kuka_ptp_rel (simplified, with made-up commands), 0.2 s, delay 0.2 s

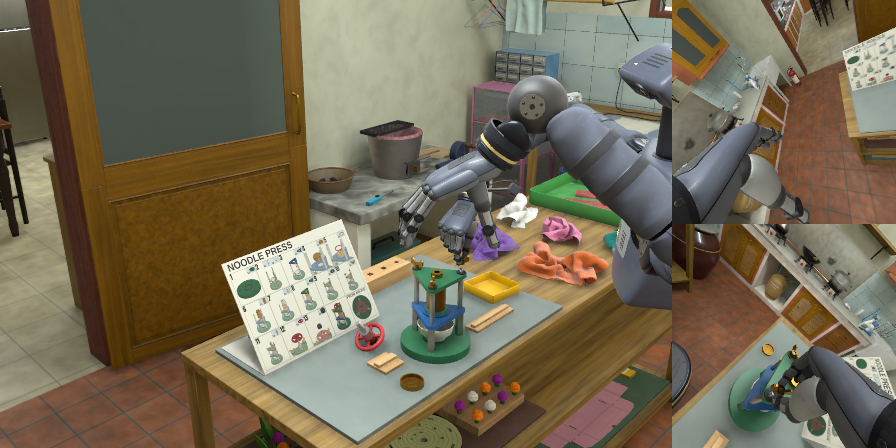R joints 110 63 -122 117 105 -38 -23, 457 -191 243, 0 0 -100, 41 91 0, 3, tips 16 35 124, 16 60 125, 6 45 63, -10 43 56, -22 42 51. L joints 9 105 31 96 103 -91 13, 415 475 579, 0 0 -100, -100 0 0, 96, tips 15 12 123, 21 -106 124, 4 -106 125, -13 -107 122, -28 -104 102. Torso joints 784. Base. Camera 317 1412 978, 25 -89 -37, -97 -26 -3

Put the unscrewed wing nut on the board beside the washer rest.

R: PTP_REL {A1 1.43, A2 2.33, A3 -0.22, A4 0.42, A5 -1.59, A6 -0.65, A7 3.28}
R: GRIP(0.0)
L: PTP_REL {A1 0.08, A2 0.01, A3 0.03, A4 0.08, A5 0.01, A6 -0.07, A7 0.08}
